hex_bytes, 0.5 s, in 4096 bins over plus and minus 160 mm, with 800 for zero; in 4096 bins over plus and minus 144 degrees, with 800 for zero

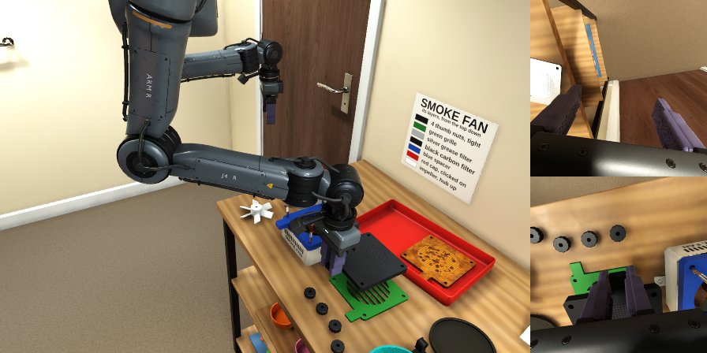R 144 595 569, -1 100 0, -45 -1 89, 21. L 11 491 1161, 0 100 0, -12 0 99, 94. Base. Camera 1482, 0 54 84, 100 0 0

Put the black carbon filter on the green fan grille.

7EC71FAED800800800FFF800800800800800800000800800800
